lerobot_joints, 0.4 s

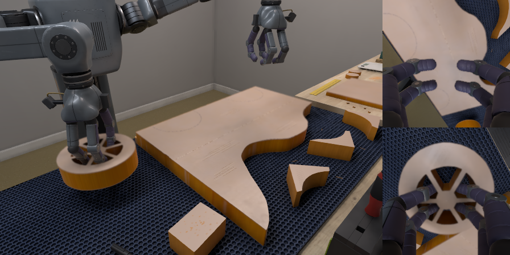R joints 90 56 -89 114 90 -91 -81, 606 -198 112, 1 0 -100, -76 65 0, 33, tips 22 -26 175, 22 27 175, -22 27 175, -22 -25 175. L joints 124 54 -124 71 -70 91 -12, 677 380 242, 0 0 -100, 91 -41 0, 35, tips 22 27 156, 22 -27 156, -22 -27 156, -22 27 156. Torso joints 611. Camera 1157 -336 456, -68 55 -48, 64 77 -3
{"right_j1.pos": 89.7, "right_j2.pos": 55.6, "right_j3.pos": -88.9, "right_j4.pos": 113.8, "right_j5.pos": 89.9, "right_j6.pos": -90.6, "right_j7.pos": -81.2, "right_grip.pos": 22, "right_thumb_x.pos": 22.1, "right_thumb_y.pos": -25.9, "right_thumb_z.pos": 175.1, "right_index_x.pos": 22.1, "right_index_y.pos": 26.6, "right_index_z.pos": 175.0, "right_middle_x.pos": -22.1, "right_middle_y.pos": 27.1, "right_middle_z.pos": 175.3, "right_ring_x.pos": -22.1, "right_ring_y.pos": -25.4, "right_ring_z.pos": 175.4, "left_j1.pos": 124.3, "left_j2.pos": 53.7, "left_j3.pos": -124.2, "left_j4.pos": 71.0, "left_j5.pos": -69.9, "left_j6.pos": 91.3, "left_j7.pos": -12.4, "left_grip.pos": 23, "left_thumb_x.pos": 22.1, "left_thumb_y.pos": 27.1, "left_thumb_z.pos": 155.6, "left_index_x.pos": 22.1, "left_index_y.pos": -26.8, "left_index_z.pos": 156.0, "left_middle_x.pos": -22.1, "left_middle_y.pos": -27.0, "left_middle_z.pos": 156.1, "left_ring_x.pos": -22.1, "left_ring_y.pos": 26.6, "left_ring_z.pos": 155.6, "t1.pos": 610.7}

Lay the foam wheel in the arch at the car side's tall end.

{"right_j1.pos": 91.3, "right_j2.pos": 47.9, "right_j3.pos": -87.1, "right_j4.pos": 116.7, "right_j5.pos": 92.4, "right_j6.pos": -93.0, "right_j7.pos": -70.7, "right_grip.pos": 12, "right_thumb_x.pos": 22.1, "right_thumb_y.pos": -21.6, "right_thumb_z.pos": 173.8, "right_index_x.pos": 22.1, "right_index_y.pos": 20.3, "right_index_z.pos": 173.3, "right_middle_x.pos": -22.1, "right_middle_y.pos": 18.3, "right_middle_z.pos": 173.1, "right_ring_x.pos": -22.1, "right_ring_y.pos": -16.6, "right_ring_z.pos": 173.2, "left_j1.pos": 124.5, "left_j2.pos": 53.7, "left_j3.pos": -124.2, "left_j4.pos": 70.9, "left_j5.pos": -69.9, "left_j6.pos": 91.5, "left_j7.pos": -12.5, "left_grip.pos": 23, "left_thumb_x.pos": 22.1, "left_thumb_y.pos": 27.2, "left_thumb_z.pos": 155.6, "left_index_x.pos": 22.1, "left_index_y.pos": -26.7, "left_index_z.pos": 155.7, "left_middle_x.pos": -22.1, "left_middle_y.pos": -27.1, "left_middle_z.pos": 156.2, "left_ring_x.pos": -22.1, "left_ring_y.pos": 27.0, "left_ring_z.pos": 155.4, "t1.pos": 607.8}
